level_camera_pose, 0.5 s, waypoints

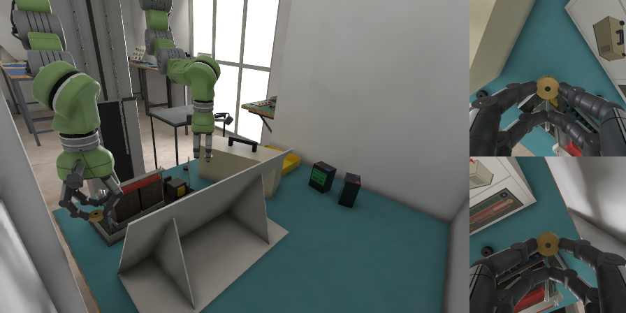R -278 342 389, -2 100 1, -94 -1 -35, 20, tips 19 -17 146, 18 19 145, -18 6 142, -18 -4 141. L -81 331 653, -1 100 1, 9 1 -100, 21, tips 18 18 146, 18 -19 147, -18 -5 142, -18 5 142. Base. Camera 494, 3 45 89, 100 -7 0
R430585347498600501406499465020t500500500i500500500m500500500r500500500 L480583413499600501509501400021t500500500i500500500m500500500r500500500 B500500500

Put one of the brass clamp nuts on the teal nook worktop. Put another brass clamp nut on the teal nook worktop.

R431616347500600500406500467005t500528486i500461478m500475484r500524484 L482615414500600500507500400006t501481492i500527488m500511494r500488494
